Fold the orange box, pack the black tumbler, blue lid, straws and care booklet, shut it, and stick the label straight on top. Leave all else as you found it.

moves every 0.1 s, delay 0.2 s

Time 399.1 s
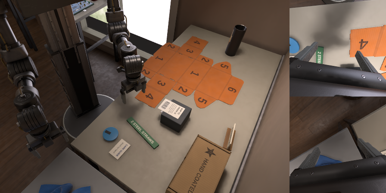C550 R405702349500600500579500561110e369654417 L488702419500600500579500561110e465653493

hold
B500500498
B500500492
B500500484
B500500475
R499500500 B500500466
L499500499 B500500458
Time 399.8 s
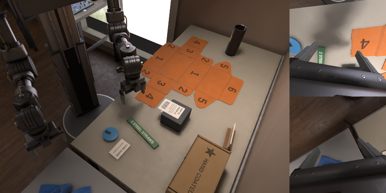C550 R402702349500600500580500560110e367654418 L487702417500600500580500559110e465653492

R498500500 B500500451
B500500445
L499499500 B500500439
B500500433
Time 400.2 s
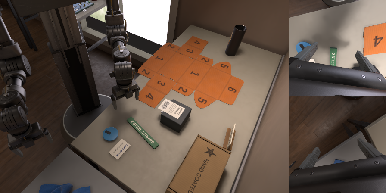C550 R385702349500600500587500550110e358654421 L477702407500600500587500550110e464653484

B500500426
R499500500 B500500422
L499500500 B500500419
B500500417
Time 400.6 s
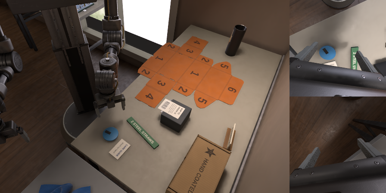C550 R358702353500600500594500533110e345654429 L459702393500600500594500533110e460653471

L500500500 B500500413
B500500412
B500500411
B500500411
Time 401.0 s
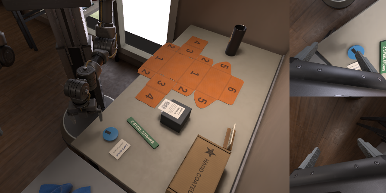C550 R324702366500600500600500510110e330654443 L432702381500600500600500510110e452653456

B500500412
B500500414
B500500416
B500500420
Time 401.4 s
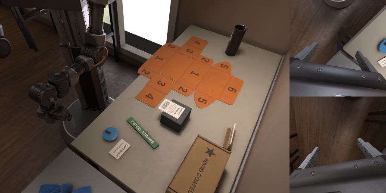C550 R294702387500600500599500485110e319654461 L402702375500600500599500485110e440653443

B500500425
B500500430
B500500436
L501500500 B500500441
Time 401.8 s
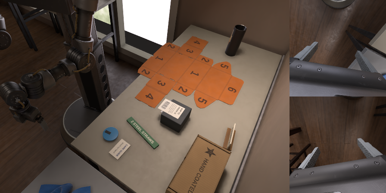C550 R271702414500600500593500463110e312654479 L374702377500600500593500462110e426653434

B500500448
L501500500 B500500456
R501500499 B500500463
B500500471
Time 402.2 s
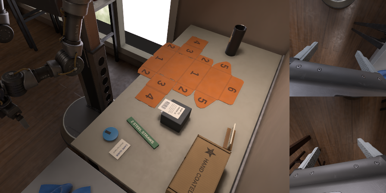C550 R259702436500600500585500447110e311654494 L354702382500600500585500447110e415653429

L501500499 B500500478
R501499499 B500500487
L501500499 B499500495
B493500500
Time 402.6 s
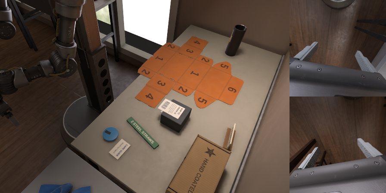C550 R254702448500600500580500440110e311654501 L344702386500600500580500440110e409653428

B483500501
R501499501 B472500501
B461500500
B452500500
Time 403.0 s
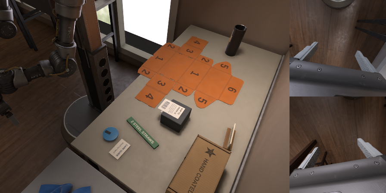C550 R255702451500600500579500439110e312654504 L344702388500600500579500439110e410653430

B443500500
B437500500
L501499501 B433500500
B430500500
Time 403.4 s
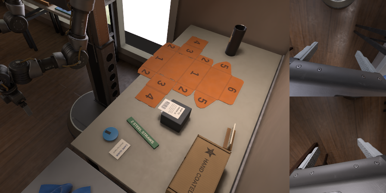C550 R267702466500600500579500439110e324654519 L356702403500600500579500439110e422653445

B428500500
B429500500
B431500500
B436500500
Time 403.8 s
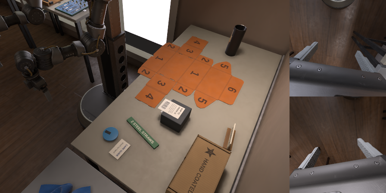C550 R284702488500600500579500439110e341654541 L373702426500600500579500439110e439653467

B442500500
B449500500
B458500500
B469500500
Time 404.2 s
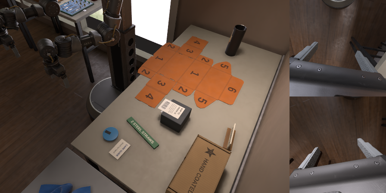C550 R301702510500600500579500439110e357654562 L390702447500600500579500439110e455653488

B480500500
B491500501
B498500503
B501500508
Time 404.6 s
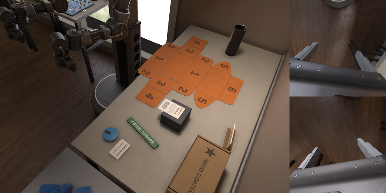C550 R309701521500600500579500439110e365654573 L398701458500600500579500439110e464653499

B500500514
B500500521
R502499500 L502499501 B500500527
B500500533
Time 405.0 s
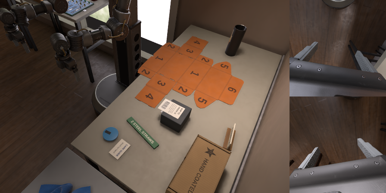C550 R310702518500600500581500441110e366654572 L400702457500600500580500441110e465653500

B500500539
B500500545
L501500500 B500500550
R501499500 B500500555
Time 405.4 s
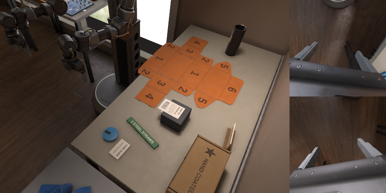C550 R315702505500600500586500448110e366654564 L411702453500600500586500448110e472653502

B500500561
B500500565
R500500499 B500500570
B500500574
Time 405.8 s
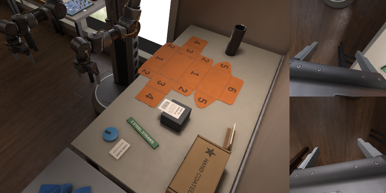C550 R327702486500600500592500462110e367654551 L429702449500600500592500462110e482653506

L501500500 B500500577
B500500580
B500500584
B500500585
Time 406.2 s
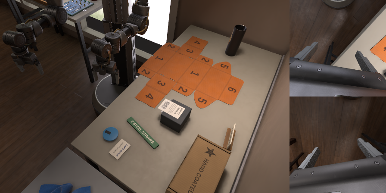C550 R346702462500600500598500482110e373653535 L454702447500600500598500482110e494653514

R501500500 B500500587
B500500590
B500500591
B500500591
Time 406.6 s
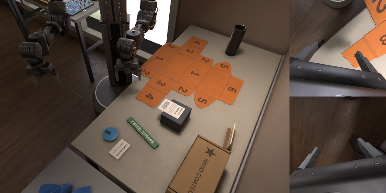C550 R375702440500600500600500506110e383653517 L484702452500600500600500506110e506653526

B500500591
B500500591
B500500590
B500500589
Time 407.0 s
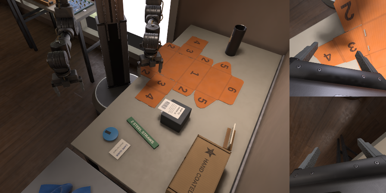C550 R411702425500600500595500531110e399653502 L513702464500600500595500531110e515653542

B500500589
B500500586
B500500583
B500500580
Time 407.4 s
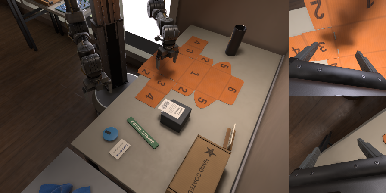C550 R444702420500600500586500552110e418653491 L534702481500600500586500552110e520653559

B500500577
B500500572
B500500569
R499500500 B500500565
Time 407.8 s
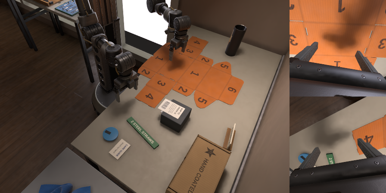C550 R483702424500600500569500572110e436653486 L555702506500600500569500572110e520653576

B500500561
B500500554
B500500549
R499499499 B500500544
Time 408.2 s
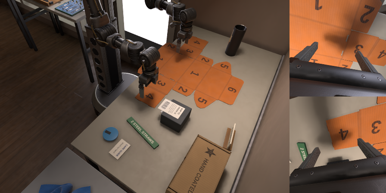C550 R510702433500600500554500584110e452654485 L564702527500600500554500584110e518653589

L500500499 B500500539
B500500533
B500500527
B500500520
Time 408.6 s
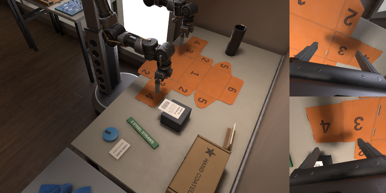C550 R525702440500600500544500590110e463654486 L569702540500600500544500590110e515653597

R499500500 L499499499 B500500514
B500500507
R499500499
hold
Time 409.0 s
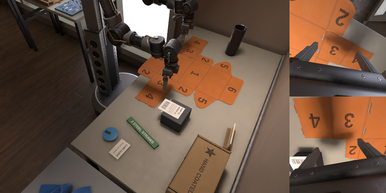C550 R534702446500600500538500593110e468654487 L570702549500600500538500593110e513653601

hold
hold
R500500501
L500500500
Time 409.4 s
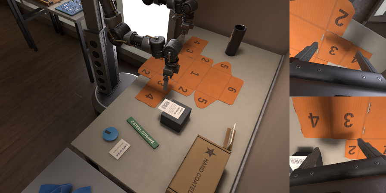C550 R535702447500600500537500593110e469654487 L570702550500600500537500593110e513653602

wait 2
B499500505
B498500520
L500500501 B496500539
R501499502 B495500552
L500500503 B494500553
